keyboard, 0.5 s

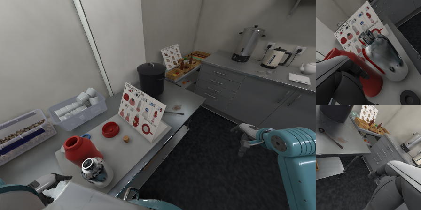R 358 453 242, 0 100 0, 25 0 97, 96, tips 15 -12 123, 21 106 124, 4 106 125. L -408 560 88, 3 100 6, -37 6 -93, 45, tips 15 -7 125, 16 -90 128, 6 -43 74. Base. Head 14 43. Camera 739, 0 68 73, 100 0 0

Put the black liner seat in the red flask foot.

L> d28 f100 s7 k3 q15 j1 x29 thumb -1 -3 0 index -1 10 -2 middle 0 0 2
